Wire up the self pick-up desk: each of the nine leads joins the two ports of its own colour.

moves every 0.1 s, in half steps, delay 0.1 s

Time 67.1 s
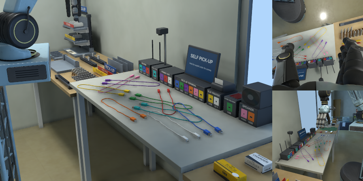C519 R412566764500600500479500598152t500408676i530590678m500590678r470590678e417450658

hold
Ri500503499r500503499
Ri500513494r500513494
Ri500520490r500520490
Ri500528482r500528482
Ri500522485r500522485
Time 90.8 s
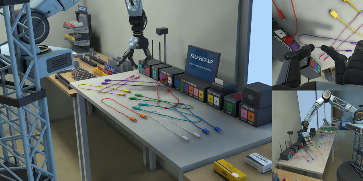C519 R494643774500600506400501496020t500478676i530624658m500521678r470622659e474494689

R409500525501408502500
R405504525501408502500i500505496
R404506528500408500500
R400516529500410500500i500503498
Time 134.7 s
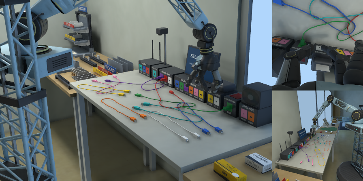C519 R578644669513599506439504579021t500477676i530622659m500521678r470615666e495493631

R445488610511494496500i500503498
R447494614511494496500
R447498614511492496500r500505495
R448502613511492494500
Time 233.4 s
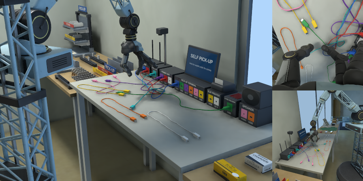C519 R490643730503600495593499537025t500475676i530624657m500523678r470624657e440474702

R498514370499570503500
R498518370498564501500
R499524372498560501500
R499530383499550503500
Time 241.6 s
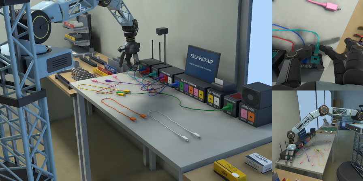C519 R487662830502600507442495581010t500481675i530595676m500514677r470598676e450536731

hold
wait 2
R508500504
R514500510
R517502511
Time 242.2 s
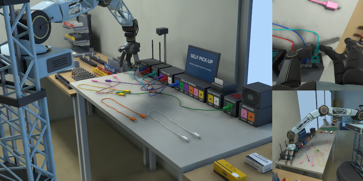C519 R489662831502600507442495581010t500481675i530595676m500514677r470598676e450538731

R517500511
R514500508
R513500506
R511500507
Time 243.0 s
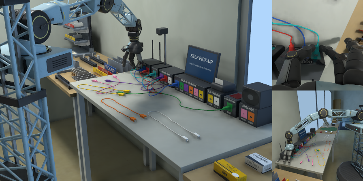C519 R493663834502600507442495581010t500481675i530595676m500514677r470598676e451544732

hold
R505498502t500521491i500501500m500468483r500500499
R506498504t500528486m500458474
R510500505t500529485m500456472
R512500504t500529485i500499500r500498501
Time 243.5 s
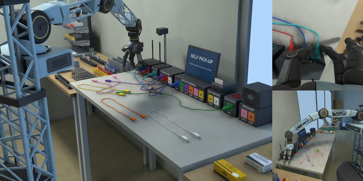C519 R493662834502600507442495581009t500482675i530596676m500514677r470597675e451546732

R513500506r500497501
R515498507
R518500508
R519500510
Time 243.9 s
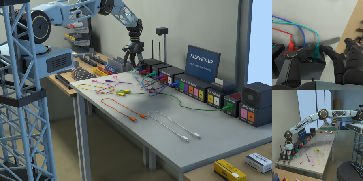C519 R494662835502600507442495581009t500482674i530594676m500514677r470595676e451548732

R514500508
hold
R510500503
R504500500
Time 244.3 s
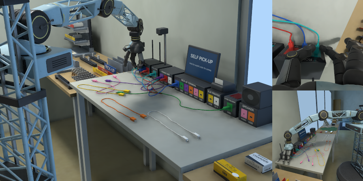C519 R495662835502600507442495581009t500482674i530595676m500514677r470594676e451549733

R502500499
R499500496
R499500496
hold
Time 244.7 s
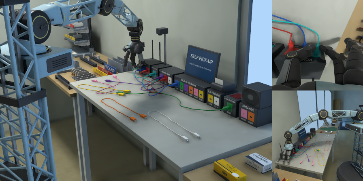C519 R495662835502600507442495581009t500482674i530595676m500514677r470594676e451547732

hold
Rt500515494m500475489
Rt500501500m500499500
Rt500499500m500501500
hold
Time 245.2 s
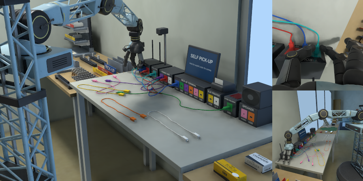C519 R495662834502600508442495581013t500481675i530595676m500517678r470594676e451547732

Rt500499499m500499499
Rt500499500i500502499m500500499r500502499
Rt500495500m500503500
Rt500495500m500504500
Rt500494500
Rm500501500
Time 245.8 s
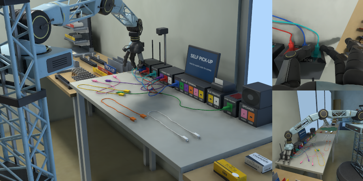C519 R494662835502600507442495581019t500478674i530596675m500520678r470596675e451547732

R496488495t500495501
R487470488t500495501
R476448477t500495501
R464434462t500499501i500507497m500501500r500507497e516392468
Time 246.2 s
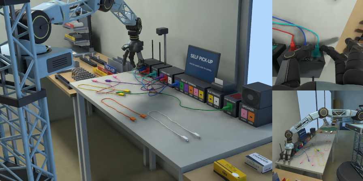C519 R492658832502600508442495581023t500474674i530596675m500521678r470596675e451538731

R460432444500508500500t500501501i500517490m500502500r500515492e518378457
R466444421498526501500i500520488r500517490e512376451
R472460408499548503500i500519488m500502500r500516490e495384457
R478474408499570503500i500513490r500513491e478402470
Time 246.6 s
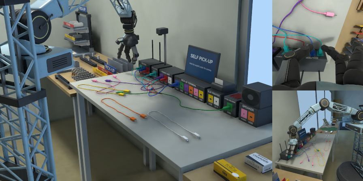C519 R485647820504600507451495587024t500474675i530613666m500522678r470611667e453519724

R483482419498584501500i500508494r500510492e462422484
R486486428496592501500i500505496r500507494e454440496
R486492435496592501500
R490494438496592501500r500503498
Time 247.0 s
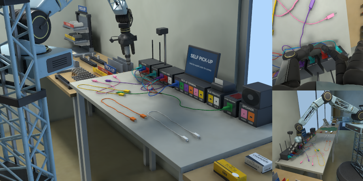C519 R482644803507600504516495599025t500475675i530625657m500523678r470623658e444498720

R489494442496590501500
R488496445498592501500
R490498446498592501500
R489498447498590501500
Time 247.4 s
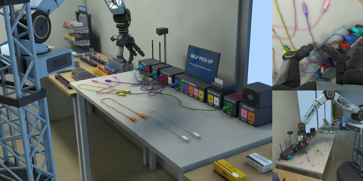C519 R479643791506600499573496569025t500475675i530625657m500523678r470625657e434492721

R491498448496590501500
R491500448499590503500
R491502448499590503500
R490502446498590501500
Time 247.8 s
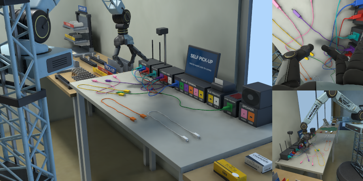C519 R477643780503600495599498512025t500475675i530625657m500523678r470625657e428489721

R490502446498590501500
R491504448498592501500
R490504446501592502500
R490506444501590502500
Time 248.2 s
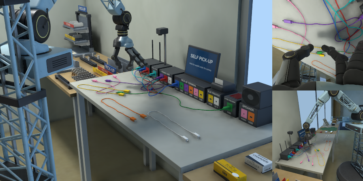C519 R475643769498600495586499449025t500475675i530625657m500523678r470625657e422486721

R489508442500590500500
R490510440498590501500
R489514436500590500500
R489518431500590500500
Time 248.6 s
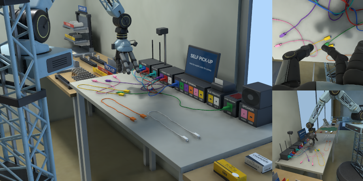C519 R473645757495600497538499408025t500475675i530625657m500523678r470625657e419483721

R486524428500588500500
R487534430500582500500
R490544438500568500500
R495550457500538500500
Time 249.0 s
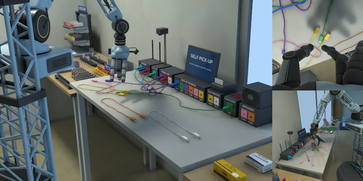C519 R470652744495600501481500402025t500475675i530625657m500523678r470625657e420483720

R497546482
R499528496500500500500
hold
hold
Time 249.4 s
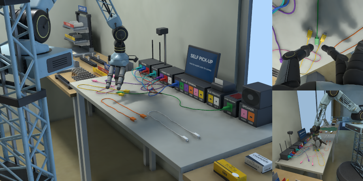C519 R470658741495600502476500403025t500475675i530625657m500523678r470625657e423487721

hold
R500510500
R500518500499500503500t500503500m500497500
R501526502t500504500m500496500
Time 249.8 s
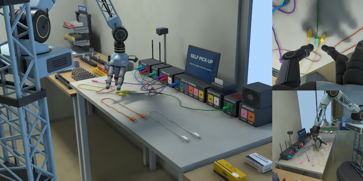C519 R470660741494600501476500403024t500475675i530625657m500523678r470625657e424488722

R503526503m500496500
R501524502t500504500m500496500
R500524500t500504500m500496500
R500524500m500496500
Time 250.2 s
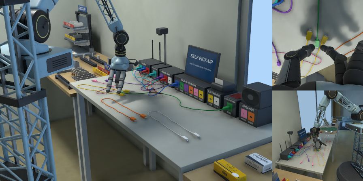C519 R470665742494600501476499403015t500480675i530625657m500518678r470625657e426492724

R500520500t500504500m500496500
R500510500m500496500
R500504500t500504501m500496501
Rt500504501m500497501
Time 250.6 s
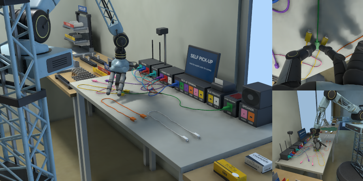C519 R470668742494600501476500403005t500483675i530625657m500512677r470625657e428494725

Rt500504500m500497501
Rt500505500m500497501
Rt500505500
Rt500496500m500507501
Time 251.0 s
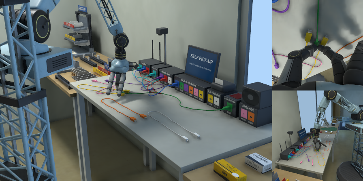C519 R470668742494600501476500403000t500488676i530625657m500508678r470625657e428494725

Rt500492500m500512500
Rt500488500m500518500
Rt500489500m500519500
Rm500517501
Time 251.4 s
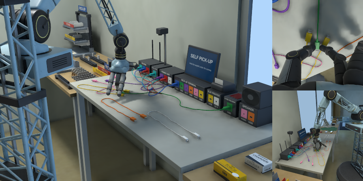C519 R470668742494600501476500403020t500478676i530625657m500522677r470625657e428494725

Rm500512501
hold
Rm500504501
Rm500502501
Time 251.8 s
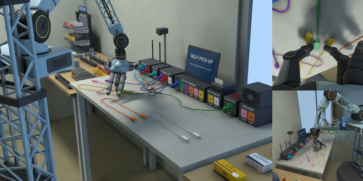C519 R470668742494600501476499403033t500474676i530625657m500530677r470625657e428494725

Rm500500501
Rm500499502
Rm500498502
Rm500497501
hold
R500502500m500498500
Rm500498500
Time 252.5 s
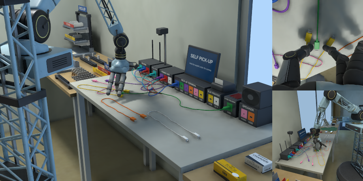C519 R470668742494600501476499403029t500474676i530625657m500527679r470625657e428494725

R500504500m500498500
R500504500
R500506500
R500506500
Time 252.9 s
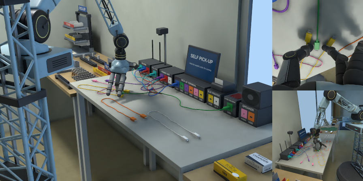C519 R470669742494600501476499403026t500474676i530625657m500524678r470625657e428495725

R500508500m500500499
R502506499
R500508500
R500508500m500501500
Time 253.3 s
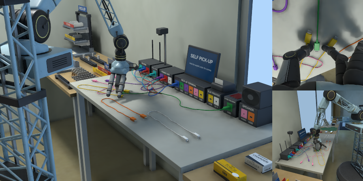C519 R470670742494600501476499403026t500474676i530625657m500523678r470625657e429496725

R499510498t500499500
R499510498
hold
Rt500498501
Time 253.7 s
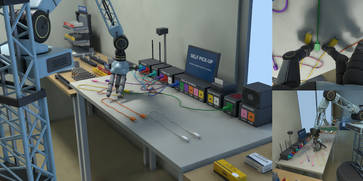C519 R470670742494600502476500403025t500475675i530625657m500524678r470625657e430496725

Rm500501501
hold
Rt500497501
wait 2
Rt500499501m500500501
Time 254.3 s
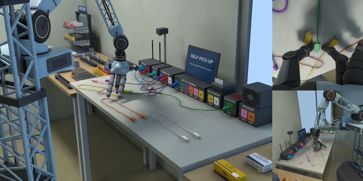C519 R470670742494600502476500403025t500474675i530625657m500523678r470625657e430496725

Rt500503501m500496501
hold
Rt500504500m500495500
Rt500505500m500494500
Rt500505500m500494500
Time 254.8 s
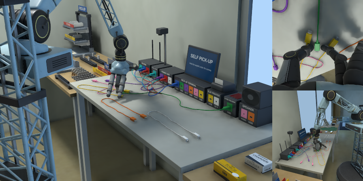C519 R470670742494600502476500403021t500476676i530625657m500520678r470625657e430496725

Rt500505500m500495500
Rt500505500m500494500
Rt500501499m500498499
Rt500507497i500498501m500491496r500498501
Rt500512495i500495504m500483492r500495504
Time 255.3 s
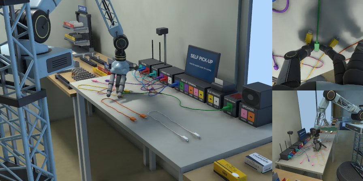C519 R470670742494600502476501403015t500477676i530625657m500515678r470625657e430495725

Rt500517494i500492506m500478490r500492506
Ri500492506r500492506
R499506496i500492506m500480491r500492506
R498500494i500492505r500492505
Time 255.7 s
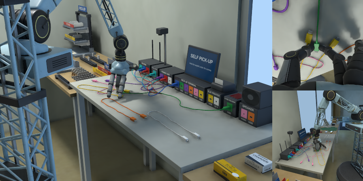C519 R470670742494600502476501403012t500478675i530616664m500513677r470616664e430495725

R500484489i500492505r500492505
R503464486i500492505r500492505
R507444478498494501500i500492505r500492505
R508436469498488501500i500492504r500492504
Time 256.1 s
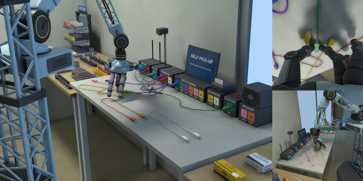C519 R471666740494600501476500403011t500478675i530607669m500513677r470607669e428491722

R515444454500482500500i500492504r500492504
R520462439500478500500i500493504r500493504
R524482427500476500500
R523494423498476501500i500496503r500496503
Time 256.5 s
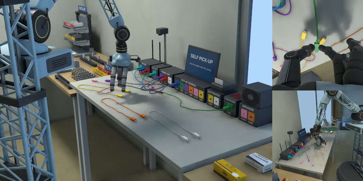C519 R474656730494600501489500401011t500478675i530598674m500513677r470598674e432482714

R522500421498476501500
R523504423498474501500
R519520431498476501500
R519538442500478500500
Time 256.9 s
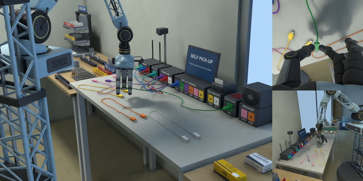C519 R478656714494600499507499400011t500478675i530595677m500513677r470595677e442480706

R512556457500482500500
R509562473500488500500
R503552486500492500500
R500536494
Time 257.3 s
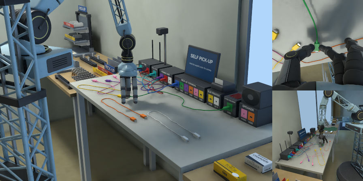C519 R481667706494600498518499402011t500478675i530595677m500513677r470595677e455487703

R500518496500500500500
hold
hold
R500500500500500500500
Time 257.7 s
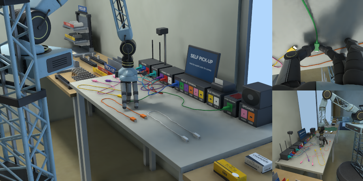C519 R481670706494600498519499402011t500478675i530595677m500513677r470595677e457489703

hold
hold
hold
Rt500514495m500481491
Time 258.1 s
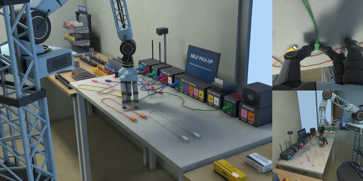C519 R481670706494600498519499402011t500478675i530595677m500513677r470595677e457489703

R500502500t500506498m500491497
Rt500499500m500500501
Rm500501500
Rt500499500
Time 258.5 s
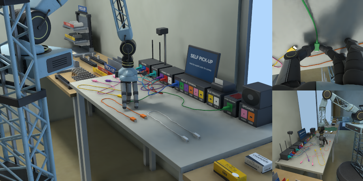C519 R481670706494600498519499402014t500477675i530595677m500515678r470595677e457489703

Rt500499500m500500499
Rt500497500m500501499
Rt500494500m500503499
R500502500t500493500m500503499
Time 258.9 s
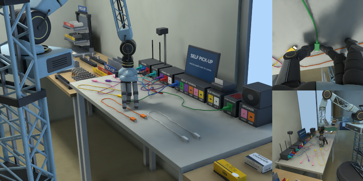C519 R481670706494600498519499402017t500476675i530595677m500517677r470595677e457489703

hold
Rt500495501
R500486500t500496501
R500464500
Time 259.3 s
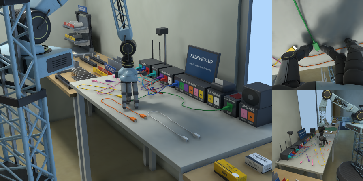C519 R481670706494600498519499402024t500472675i530595677m500519677r470595677e457489703

R499442513500478500500t500500501i500510495m500502501r500510495
R497430531500446500500t500503500i500517491m500504501r500517491
R494434547500420500500t500504500i500521487r500521487
R494444551500412500500t500504500i500517488r500517488
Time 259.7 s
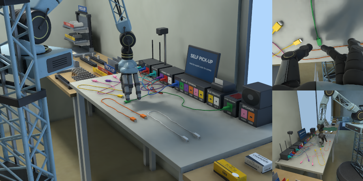C519 R480657711495600497549500413027t500472676i530611668m500522678r470611668e446479703

R493456550498408501500i500510492r500510492
R495464549498408501500i500509492r500509492
R495468549500408500500i500509492r500509492
R493474550500410500500i500509492r500509492
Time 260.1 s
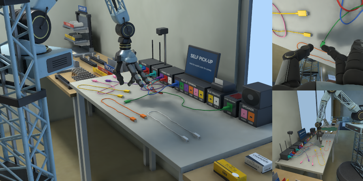C519 R479649721498600494592499460025t500474676i530618663m500523678r470618663e439474703

R496478551502410499500
R494486553500408500500i500505496r500505496
R494492551500408500500i500503497r500503497
R492500554501410502500i500501499r500501499
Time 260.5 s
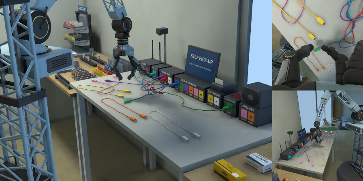C519 R478646730502600494599499516025t500475676i530624658m500523678r470624658e437473702

R491508557501410502500
R494516558500410500500
R495528560500410500500
R492540559501412502500
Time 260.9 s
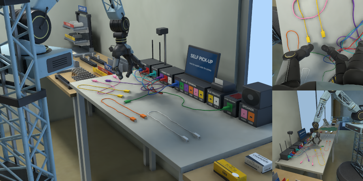C519 R477649743505600496563500577025t500475676i530625657m500523678r470625657e441477704

R495550543503432501500
R498552524502458499500
R499538509502480499500
hold
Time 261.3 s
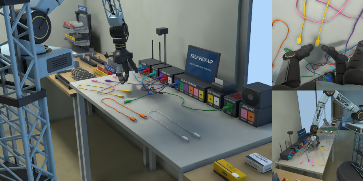C519 R476658750506600498532500595025t500475676i530625657m500523678r470625657e446485708

R499502498
hold
hold
R504518499500504500500
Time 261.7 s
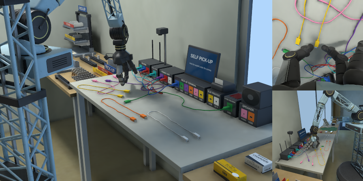C519 R476659750506600498532500595025t500475676i530625657m500523678r470625657e447485708

R507536495500506500500
R505552496
R504550499500504500500
R502542499
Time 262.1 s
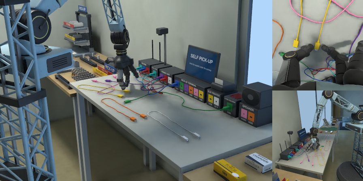C519 R477667749506600498535500594025t500475676i530625657m500523678r470625657e449492712

R502532499
R500518500
hold
hold
